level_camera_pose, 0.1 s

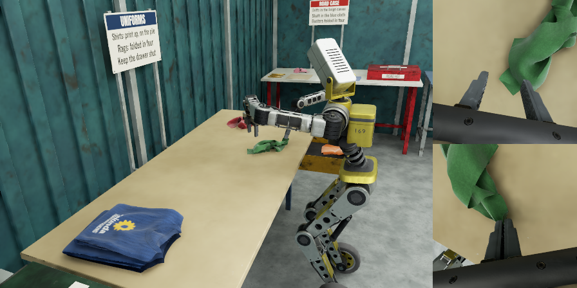R 376 750 1929, -37 87 -32, -7 32 95, 2. L 173 690 1868, 5 97 24, 56 17 -81, 50. Base. Camera 1620, -2 37 93, 100 5 0
R594687732463587468493532595002 L543672717505597524556517419050 B500500500

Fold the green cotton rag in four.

R594687732463587468493532594001 L546674719505598520556514418046
